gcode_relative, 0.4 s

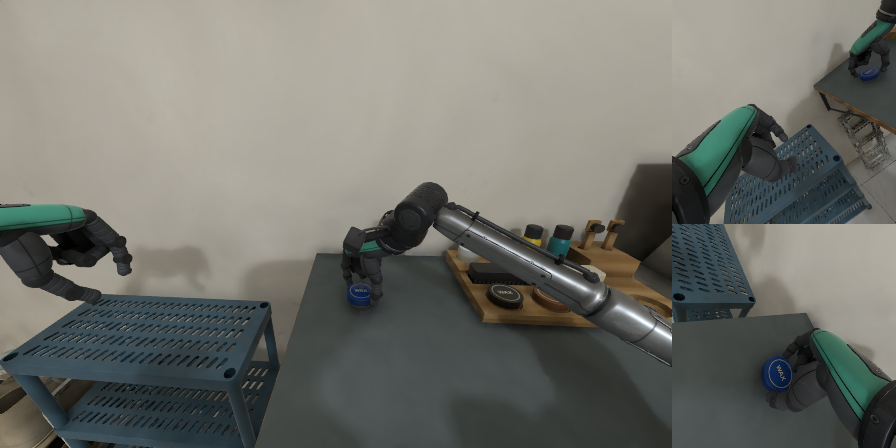R 602 10 28, 0 0 -100, 76 65 0, 38, tips 15 10 125, 15 82 126, 7 43 74, -10 40 66, -22 39 59. L 432 328 159, 23 -15 -96, -95 16 -25, 14, tips 15 -26 124, 15 -68 125, 6 -43 74, -10 -40 66, -21 -39 60. Base. Head 6 10. Camera 204 10 342, 91 10 -40, 10 -99 -2

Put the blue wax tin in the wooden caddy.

T1 G91 G1 X0.2 Y0.0 Z-0.5 A0.0 B0.0 C0.0 S18.2
T1 M100 (thumb) 0.9 12.2 -1.5
T1 M100 (index) 0.9 -13.3 -1.4
T1 M100 (middle) 0.0 -0.2 -2.8
T1 M100 (ring) 0.0 0.0 -3.0
T1 M100 (little) 0.4 -0.1 -1.1
